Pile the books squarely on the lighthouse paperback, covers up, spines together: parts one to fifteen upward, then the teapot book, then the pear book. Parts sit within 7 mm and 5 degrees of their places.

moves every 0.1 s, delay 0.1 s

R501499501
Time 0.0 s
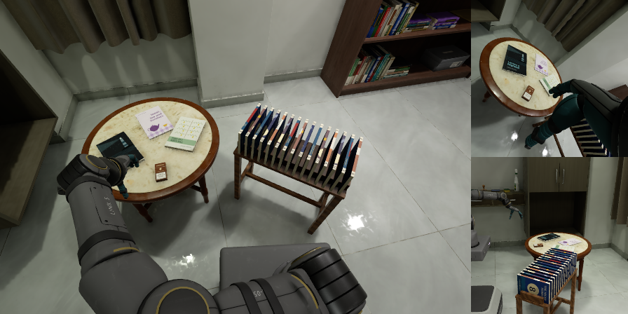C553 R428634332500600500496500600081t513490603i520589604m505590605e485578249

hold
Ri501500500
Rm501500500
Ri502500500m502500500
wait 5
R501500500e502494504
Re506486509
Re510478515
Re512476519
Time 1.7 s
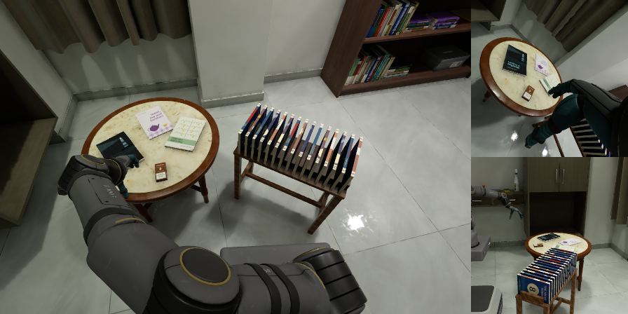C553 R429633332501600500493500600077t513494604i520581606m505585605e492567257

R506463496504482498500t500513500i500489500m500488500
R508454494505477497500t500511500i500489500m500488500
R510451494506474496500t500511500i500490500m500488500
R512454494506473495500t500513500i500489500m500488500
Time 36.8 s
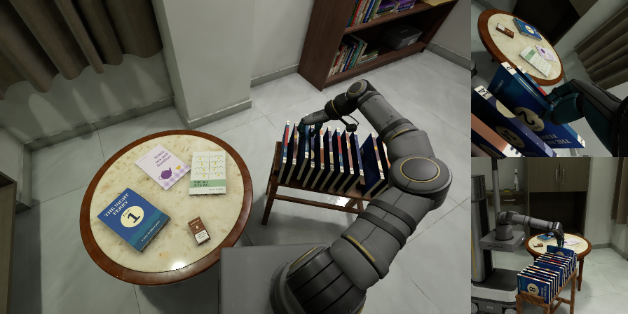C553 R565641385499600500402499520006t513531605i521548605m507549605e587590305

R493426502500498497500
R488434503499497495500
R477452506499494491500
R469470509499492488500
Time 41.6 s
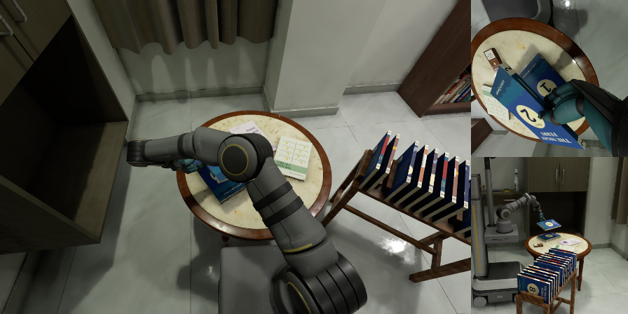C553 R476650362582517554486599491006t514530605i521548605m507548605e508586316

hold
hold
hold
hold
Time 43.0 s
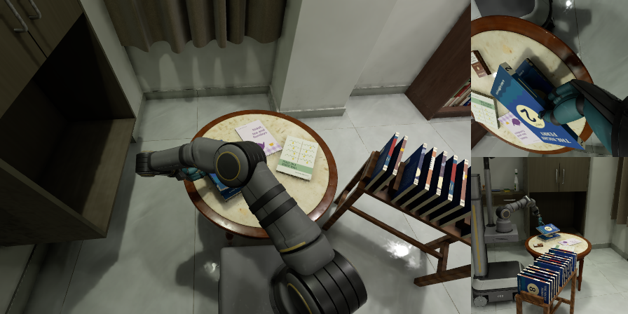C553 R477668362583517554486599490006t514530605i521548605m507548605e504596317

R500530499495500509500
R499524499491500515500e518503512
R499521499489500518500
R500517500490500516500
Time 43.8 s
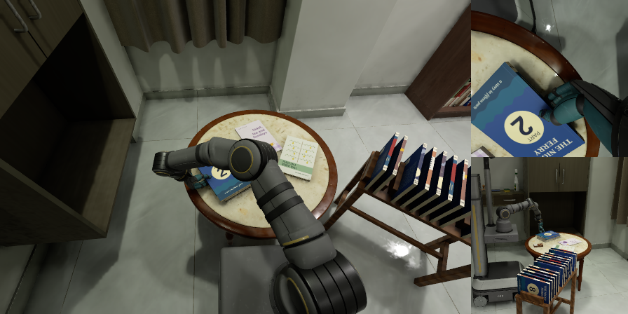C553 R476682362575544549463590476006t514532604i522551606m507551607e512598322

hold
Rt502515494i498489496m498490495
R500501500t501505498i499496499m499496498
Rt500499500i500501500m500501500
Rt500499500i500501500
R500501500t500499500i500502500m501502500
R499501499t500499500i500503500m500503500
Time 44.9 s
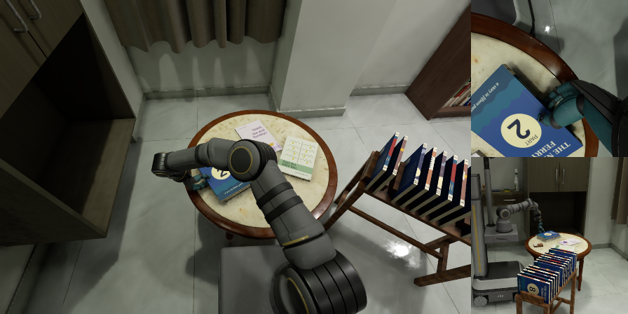C553 R475683360574545550463589475020t514524604i521557606m507557607e511599322

R492490496500491500500t499499500i499500500
R495485500500490500500m499500500
R500487505500492501500t500501500
R504492506
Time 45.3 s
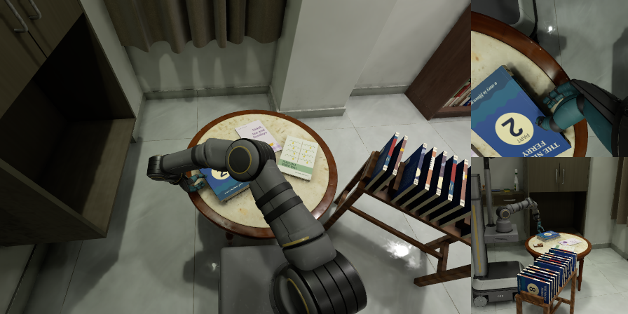C553 R472680359569545557465589471027t513520604i520559606m506559605e510596321

R506497506500498500500m500499500
R505499504
R504499503
R504499503
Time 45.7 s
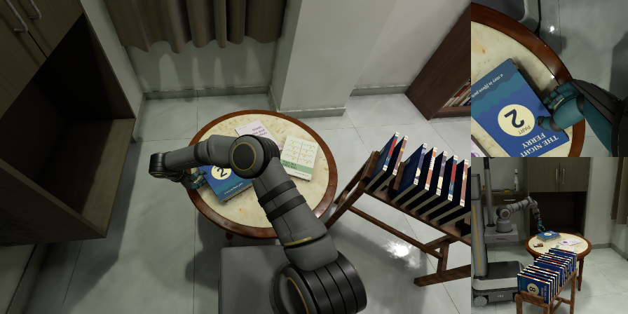C553 R473678361566545560466589470026t513520604i520558606m505558605e512594321

R504499503
R504499503
R504499502
R504499502
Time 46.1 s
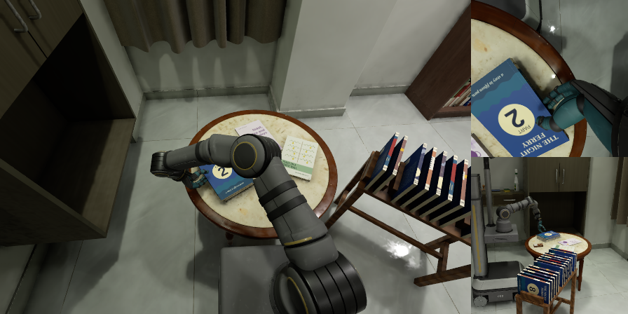C553 R474678362566545560467589470026t513520604i520559606m505558605e513594322

R504499502i501499499
R504500503
R504500503
R504500503
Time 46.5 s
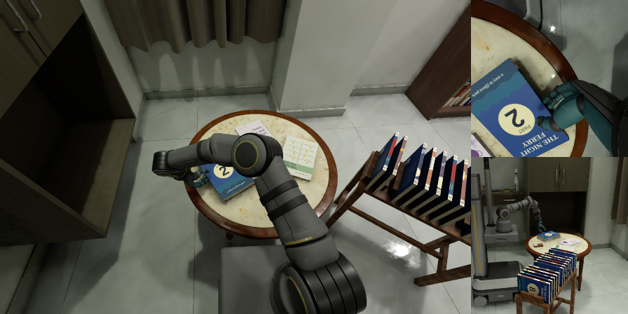C553 R475678363566545560466589470025t513520604i521558605m505558605e514593322

R504499502
R504499502i500500501
R504499502
R503500502i499500501
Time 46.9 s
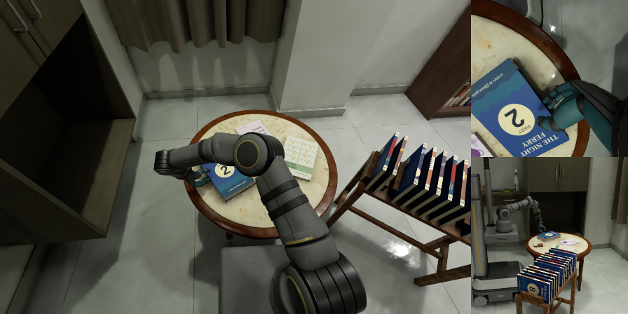C553 R476678363566545560466589470025t513520604i521558605m505558605e515593322

R503500502
hold
hold
hold
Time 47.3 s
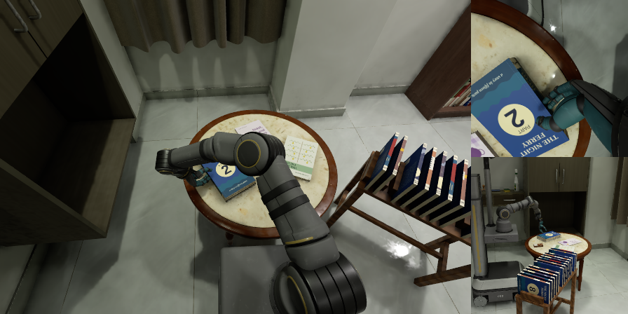C553 R477678364566545560466589470025t513520604i520558606m505558605e515593322

R495495495t500502500i500497499m500498500
R489489490t500503500m500499500
R488472489t501509498i500494499m500496499e500488496
R494458492499500501500t501516495i499491498m500493497
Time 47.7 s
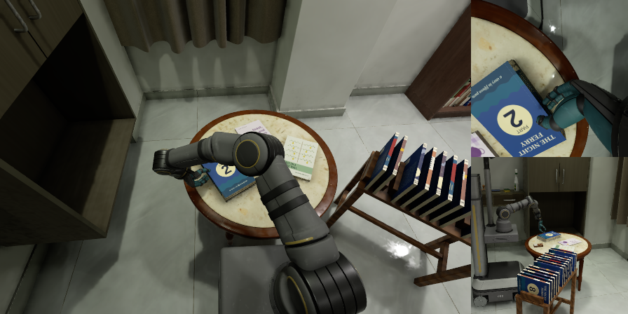C553 R474675362566545560467589470019t513524604i520555605m505556605e514592321

R512452501495504502500t500501500i500501500m500499500
R529457508490507503500t500503500i500499500m500498500
R546471514485511503500t499492503i501505501m500503502
R554484517482513504500
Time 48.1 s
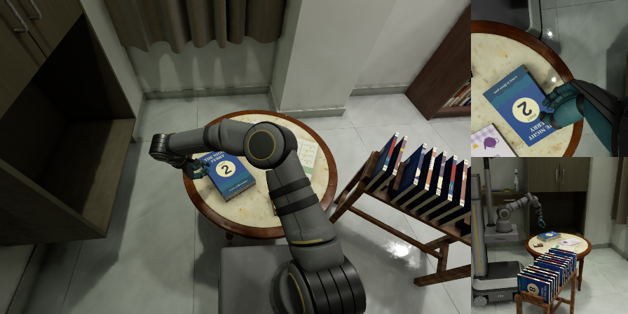C553 R481661363568552551462585464012t513529603i520552605m505553604e523583322

R558494517481514506500
R558497516481514508500e545506509
R557497514482514510500
R556496512483513512500
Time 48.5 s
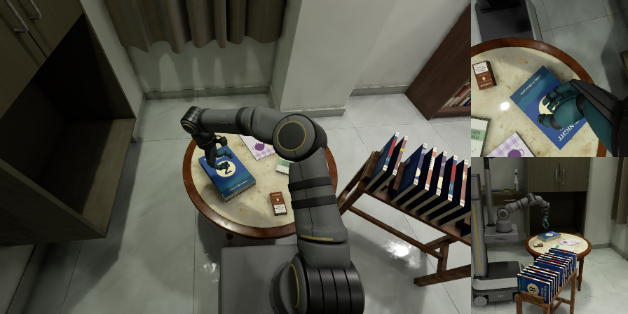C553 R500660367570567526449572454019t512524605i520555605m505555605e538584324

R554494510485513514500
R553493509486512515500
R552492508488512517500
R551491507490512518500
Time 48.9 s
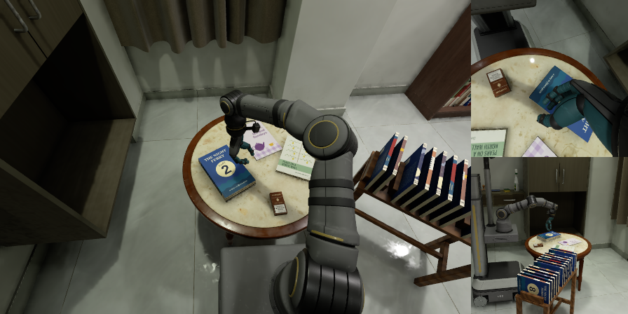C553 R516658370561579507433556451019t512524605i520555605m505555605e549585324

R550489506492512520500e546509489
R549488505494512521500
R549486505496511522500
R549485504499511522500
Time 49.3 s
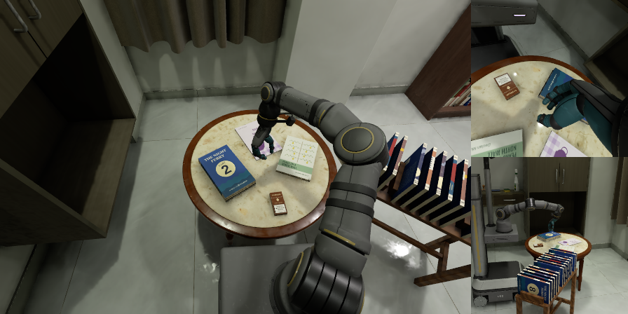C553 R534654371537592491414530459019t512524605i520555605m505555605e568588319

R550483504501511522500
R550482503504512522500
R551481503506512523500
R550480503508512522500
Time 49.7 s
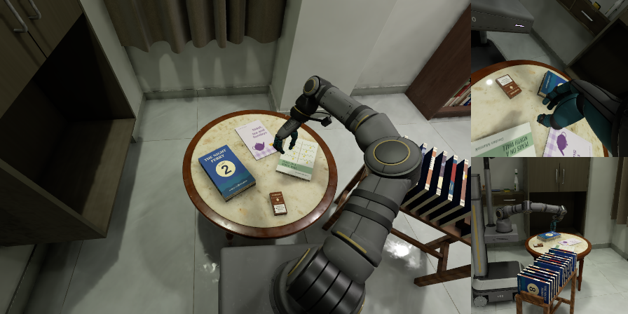C553 R548650372513599490405510470019t512524605i520555605m505555605e578589313

R543483502507510519500
R533487502505507514500
R519492501503504508500
hold
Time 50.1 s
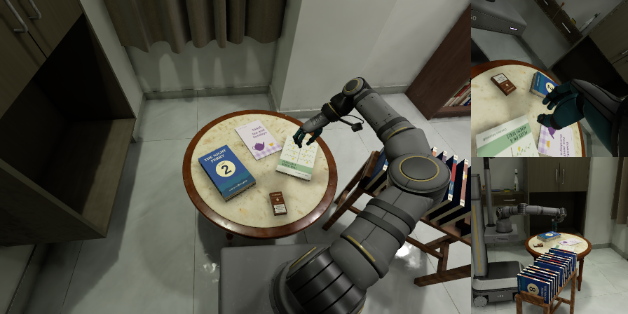C553 R561644373491600497402491481019t512524605i520555605m505555605e588592305

hold
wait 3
R499500500
R498501500
hold
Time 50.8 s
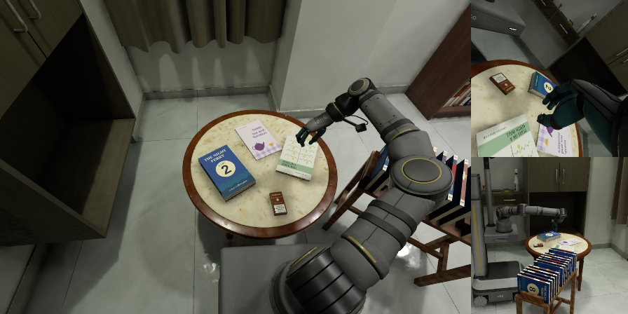C553 R562644373490599498402490482019t512524605i520555605m505555605e589593304

R499500500
hold
hold
B500498498
B502493490
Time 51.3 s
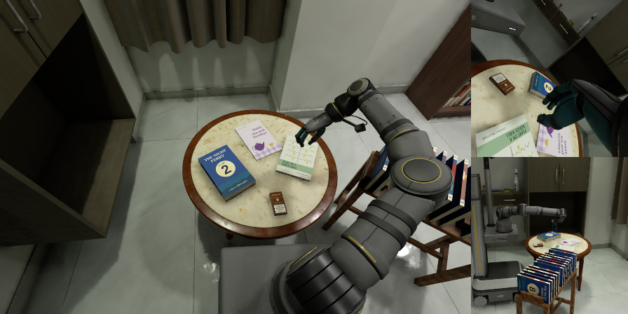C553 R562644373490599498402490482019t512524605i520555605m505555605e589593304

B504484479
B507476466
B508467455
B510460445
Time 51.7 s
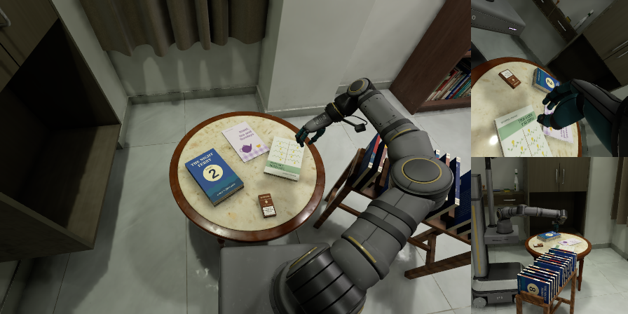C553 R562644373490599498402490482019t512524605i520555605m505555605e586593305

B511454437
B512449430
B512445425
B513442420
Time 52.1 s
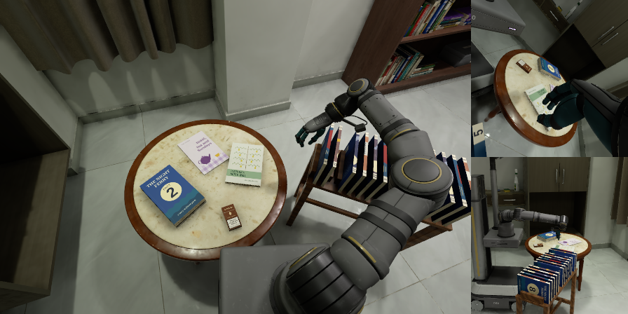C553 R562644373490599498402490482019t512524605i520555605m505555605e585593305

B513440418
B513440417
B512441419
B512443422
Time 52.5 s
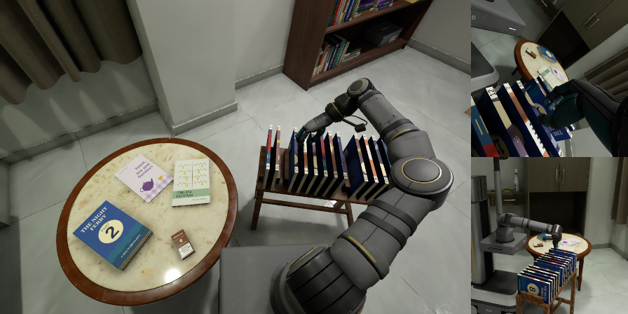C553 R562644373490599498402490482019t512524605i520555605m505555605e584593305

B512447427
B511452434
B510458442
B509464451
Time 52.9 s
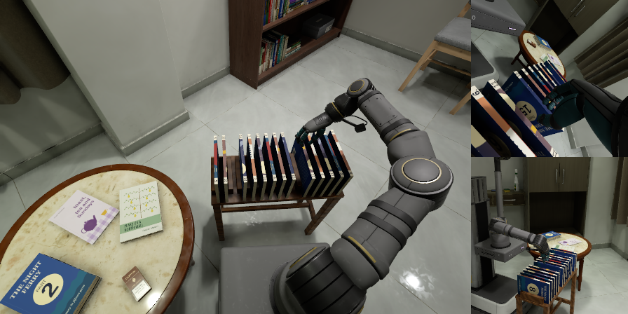C553 R562644373490599498402490482019t512524605i520555605m505555605e585593304

B507472461
B505481472
B503489484
hold
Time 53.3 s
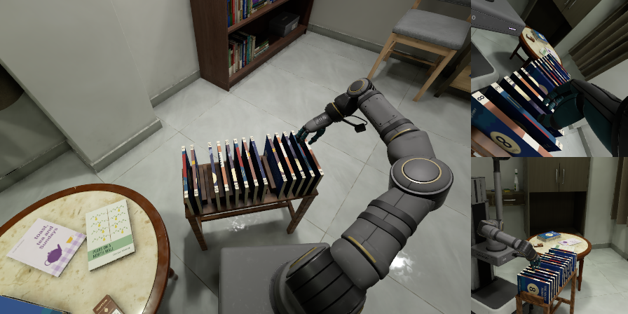C553 R562644373490599498402489482019t512524605i520555605m505555605e587593304

hold
hold
hold
hold
hold
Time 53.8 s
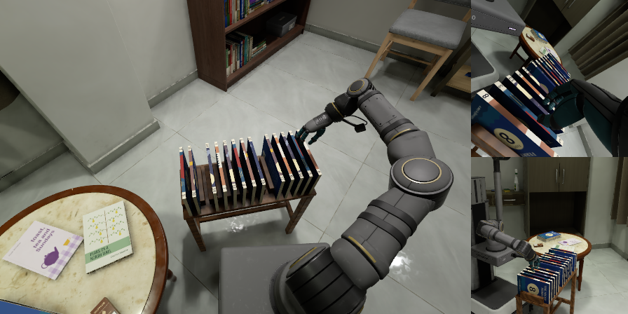C553 R562644373490599498402490482019t512524605i520555605m505555605e589593304

hold
hold
R501500500
R502500500
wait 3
R497505500
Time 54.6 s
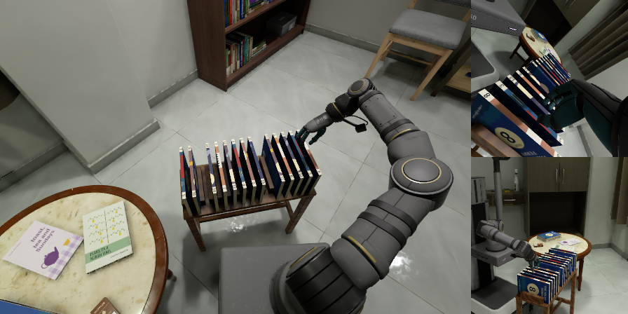C553 R562644373490599498402490482019t512524605i520555605m505555605e589593304

R494512501500499500500
R492521501
R491527501500498500500
R493527500
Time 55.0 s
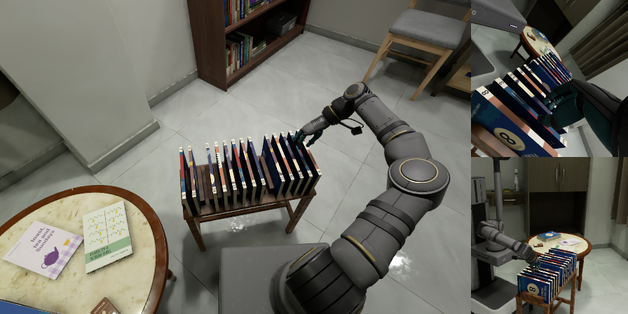C553 R560648374490599498402490481019t512524605i520555605m505555605e589594305

R496522500
R499514500
R502507501
R504503501
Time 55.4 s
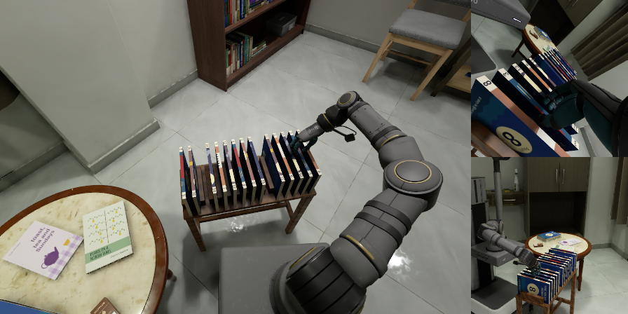C553 R559655374490599498403490480019t512524605i520555605m505555605e589597306

R505501501
R504500501
R503501501
R501502501
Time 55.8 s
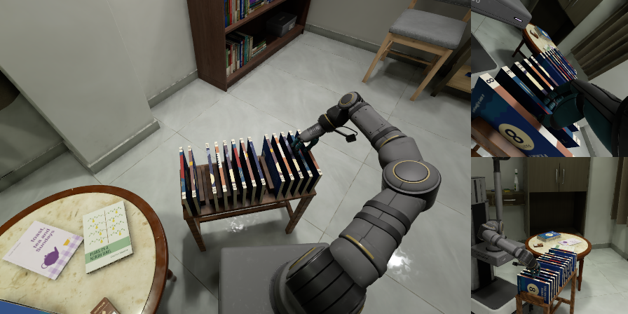C553 R561656374490599498403490480019t512524605i520555605m505555605e588598307

R500505500
R500506500
R500507500
R500505500
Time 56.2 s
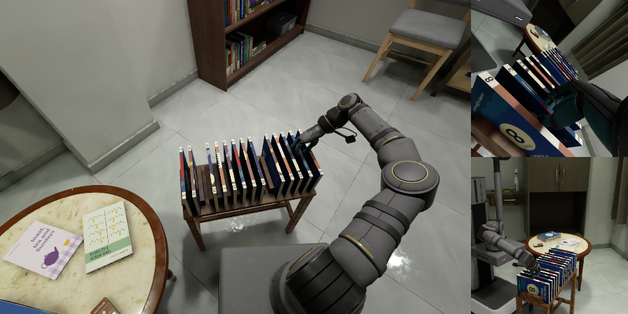C553 R561658374490599498403490480019t512524605i520555605m505555605e588599307

hold
hold
hold
R500500500t500503500i500498500m500497500
R499500500500500499500t500506500i500496500m500495500
